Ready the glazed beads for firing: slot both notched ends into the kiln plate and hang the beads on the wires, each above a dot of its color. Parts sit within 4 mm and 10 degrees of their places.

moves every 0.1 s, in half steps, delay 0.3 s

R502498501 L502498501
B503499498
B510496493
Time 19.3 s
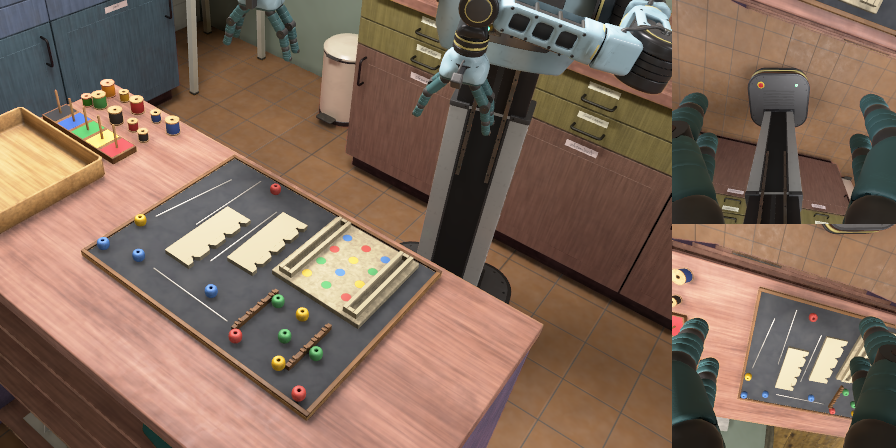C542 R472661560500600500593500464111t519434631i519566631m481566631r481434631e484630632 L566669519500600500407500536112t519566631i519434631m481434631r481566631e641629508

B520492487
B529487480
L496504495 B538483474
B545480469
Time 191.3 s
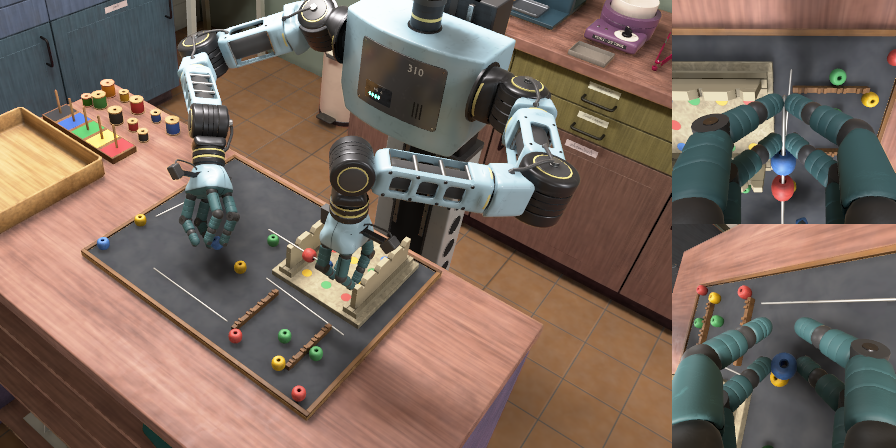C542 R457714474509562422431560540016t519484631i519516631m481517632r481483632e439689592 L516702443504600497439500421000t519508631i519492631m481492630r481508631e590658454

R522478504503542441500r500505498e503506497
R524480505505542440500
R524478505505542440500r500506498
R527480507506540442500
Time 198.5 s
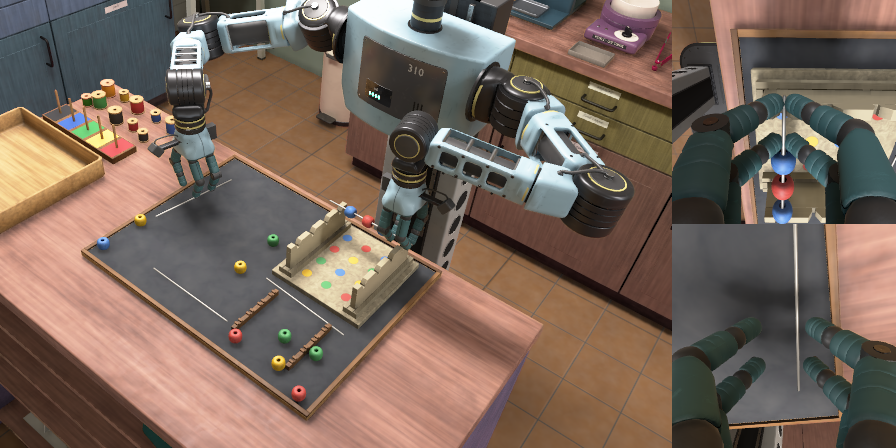C542 R442723524502600498432503574032t519475631i519524631m481524631r481476631e437681601 L544712479505600496439500420000t519508631i519492631m481492631r481508631e613664455

R502498501501500502500
R502498501
hold
hold
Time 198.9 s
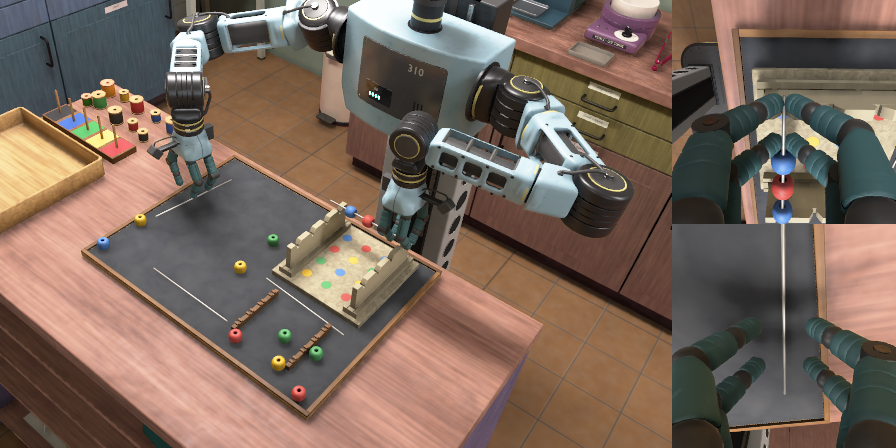C542 R441724525501600500431500572032t519475631i519524631m481524631r481476631e437681601 L544712479505600497439500421000t519508631i519492631m481492631r481508631e613664455

hold
hold
hold
hold
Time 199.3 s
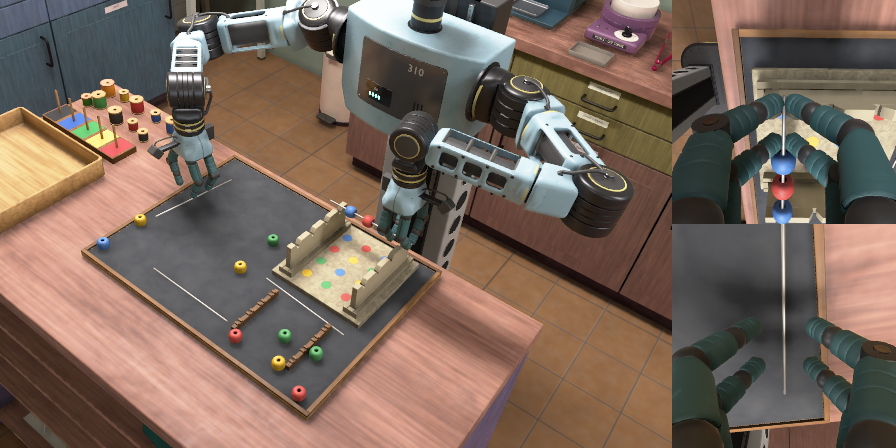C542 R441724525500600500431500572032t519475631i519524631m481524631r481476631e437681600 L544712479505600497439500421000t519508631i519492631m481492631r481508631e613664455

hold
hold
Ri500501500
Rt500493502i500507502m500507502r500493502
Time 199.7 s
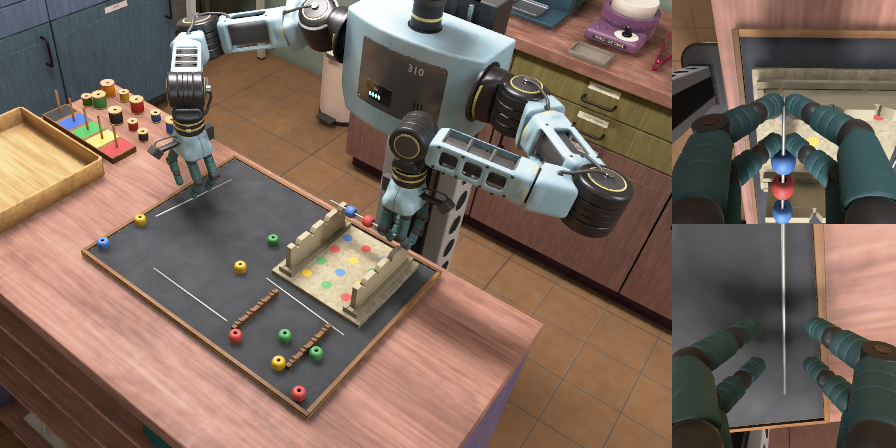C542 R441724525500600500431500572032t519475631i519524631m481524631r481476631e437681600 L544712479505600497439500421000t519508631i519492631m481492631r481508631e613664455

Rt500479503i500521503m500521503r500479503
Rt500471502i500533502m500534502r500467502
Rt500467498i500535498m500535498r500466499
Rr500475497
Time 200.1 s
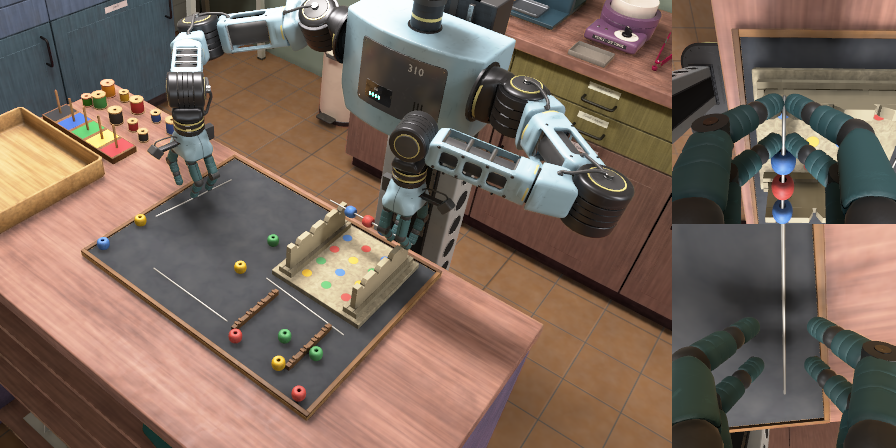C542 R441724525500600500431500572047t519467633i519531633m481531633r481469633e437681600 L544712479505600497439500421000t519508631i519492631m481492631r481508631e613664455

Rt500488497
hold
hold
Rt500501500i500498500m500498500r500501500 L501504502
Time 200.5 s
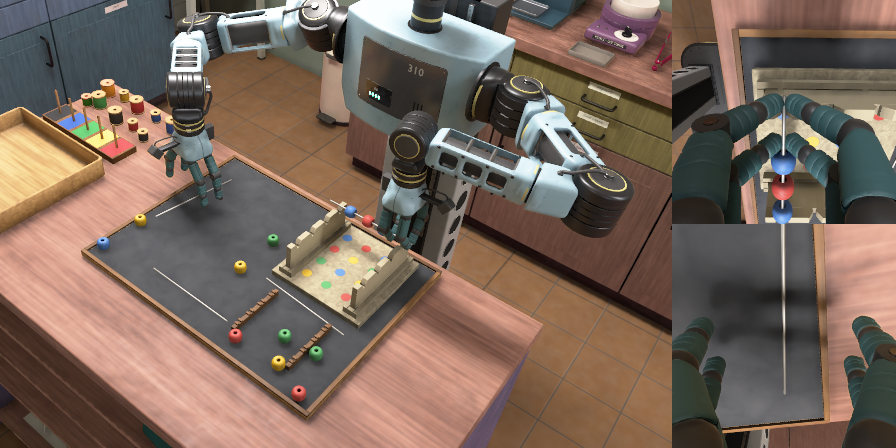C542 R441724525500600500431500572110t519436632i519563632m481563632r481438632e437681600 L544712479505600497439500421000t519508631i519492631m481492631r481508631e613664455

Rt500512500i500488500m500488500r500512500 L501508502i500506498r500494497
L502516501501500502500
Rt500511499i500489499m500489499r500510499 L502520501
Rt500511499i500490499m500490499r500509499 L502520501
